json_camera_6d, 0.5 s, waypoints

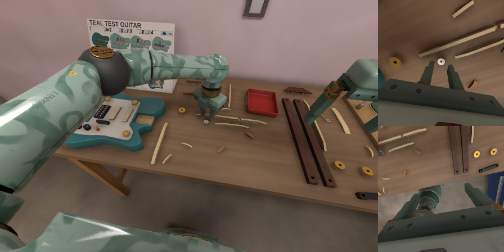R 317 -9 309, 0 62 79, 98 14 -11, 110. L 74 -42 606, 0 62 79, 72 55 -42, 33. Base. Head 10 52. Camera 1358, 0 -62 -79
{"right": {"position": [0.317, -0.009, 0.309], "rotation": [0.173, -0.775, 0.607, 0.985, 0.136, -0.107], "gripper": 0.110}, "left": {"position": [0.074, -0.042, 0.606], "rotation": [0.690, -0.569, 0.447, 0.724, 0.546, -0.423], "gripper": 0.033}, "base": [0.000, 0.000, 0.000], "head": [0.174, 0.907]}

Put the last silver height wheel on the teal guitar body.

{"right": {"position": [0.317, -0.009, 0.309], "rotation": [0.173, -0.775, 0.607, 0.985, 0.136, -0.107], "gripper": 0.110}, "left": {"position": [0.074, -0.023, 0.630], "rotation": [0.691, -0.569, 0.446, 0.723, 0.546, -0.423], "gripper": 0.033}, "base": [0.000, 0.000, 0.000], "head": [0.173, 0.908]}
